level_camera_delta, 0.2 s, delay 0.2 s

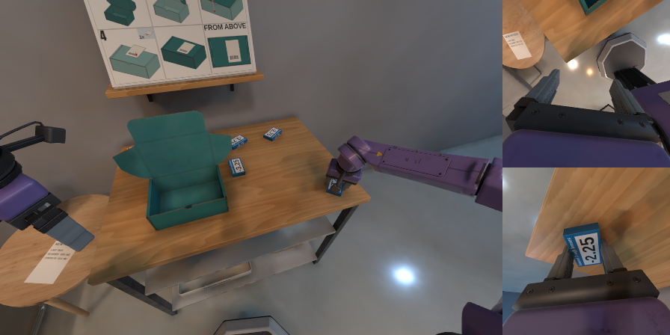R 311 536 449, 13 95 28, -91 0 42, 50. L -321 299 154, 0 100 1, 91 0 -41, 94. Base. Head -5 45. Camera 553, 0 71 70, 100 0 0

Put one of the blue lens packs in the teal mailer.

R483452497501516506492 E501500
